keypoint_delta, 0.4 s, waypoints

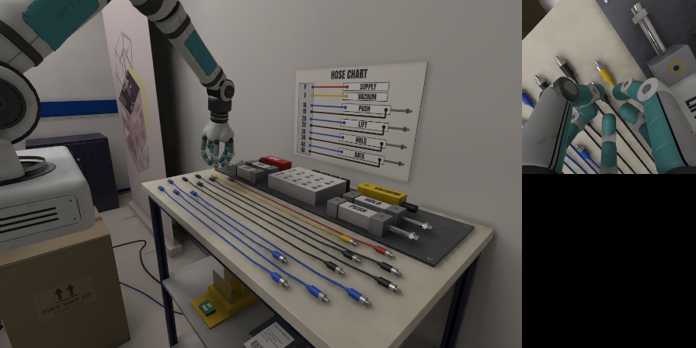R -159 253 951, -13 98 16, 60 20 -77, 27, tips 0 -21 147, 20 -7 146, 13 17 146, -13 18 147, -21 -7 147. Base. Camera 324, 0 30 95, 100 1 0

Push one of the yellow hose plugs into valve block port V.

R500507499498500504504501497t500500500i500500500m500500501r500500500l500500499 B500500500
